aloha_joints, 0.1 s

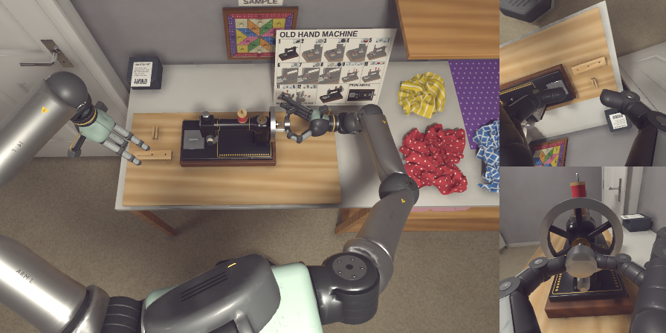R joints 48 48 -52 54 -67 66 100, 603 -249 182, 18 98 1, 98 -18 -1, 27, tips 0 -25 129, 23 89 140, 0 20 130, -23 86 142. L joints 139 34 -132 95 -77 38 17, 545 267 367, -1 0 -100, 56 83 0, 38, tips 0 29 129, 23 -102 129, 0 -27 131, -23 -103 129. Torso joints 765. Base. Camera 108 -45 1199, 34 -5 -94, -18 -98 -1
[2.430, 0.585, -2.304, 1.662, -1.345, 0.669, 0.295, 0.30, 0.000, 0.029, 0.129, 0.023, -0.102, 0.129, 0.000, -0.027, 0.131, -0.023, -0.103, 0.129, 0.840, 0.831, -0.909, 0.934, -1.164, 1.158, 1.738, 0.21, 0.000, -0.025, 0.129, 0.023, 0.089, 0.140, 0.000, 0.020, 0.130, -0.023, 0.086, 0.142, 0.765, 0.000, 0.000, 0.000]

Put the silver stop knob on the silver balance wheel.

[2.430, 0.585, -2.304, 1.663, -1.345, 0.669, 0.295, 0.30, 0.000, 0.028, 0.129, 0.023, -0.102, 0.129, 0.000, -0.027, 0.131, -0.023, -0.103, 0.129, 0.824, 0.825, -0.876, 0.948, -1.165, 1.133, 1.745, 0.10, 0.000, -0.013, 0.123, 0.023, 0.089, 0.140, 0.000, 0.001, 0.120, -0.023, 0.086, 0.142, 0.765, 0.000, 0.000, 0.000]
